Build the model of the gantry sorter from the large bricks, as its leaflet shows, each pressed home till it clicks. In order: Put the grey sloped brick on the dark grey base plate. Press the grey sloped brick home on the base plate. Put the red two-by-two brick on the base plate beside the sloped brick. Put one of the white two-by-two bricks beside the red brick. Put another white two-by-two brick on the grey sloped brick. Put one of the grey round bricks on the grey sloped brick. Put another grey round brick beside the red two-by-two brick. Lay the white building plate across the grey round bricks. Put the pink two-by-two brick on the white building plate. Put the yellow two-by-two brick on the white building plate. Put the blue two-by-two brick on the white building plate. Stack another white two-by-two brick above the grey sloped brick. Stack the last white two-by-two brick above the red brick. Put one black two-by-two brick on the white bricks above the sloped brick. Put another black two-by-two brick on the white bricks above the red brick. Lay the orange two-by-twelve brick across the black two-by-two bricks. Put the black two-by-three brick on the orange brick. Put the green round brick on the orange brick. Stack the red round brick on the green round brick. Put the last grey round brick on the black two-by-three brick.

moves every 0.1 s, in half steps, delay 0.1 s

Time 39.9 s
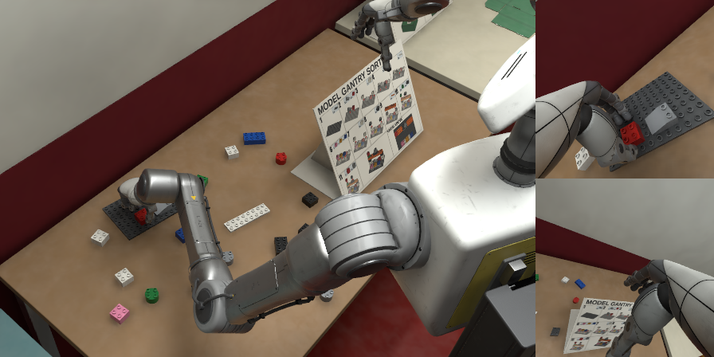C547 R572701536500600500462500593104t509490633i525612635m507613635r489613631e664661538 L443817509500600500570500428045t514480634i526420635m506418635r489456565e501768413

L498442462m500502500r500500504
L495442435t500499500r500500503
L493456414
L492474403500502500500
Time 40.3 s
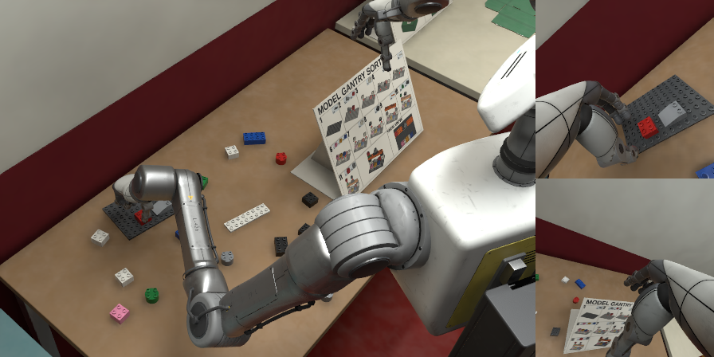C547 R572701536500600500462500593104t509490633i525612635m507613635r489613631e664661538 L442804497500600500570500429045t514480634i526419636m506419635r489456571e499768401

L492490400
L491498401499502498500
L492506403
L492514407
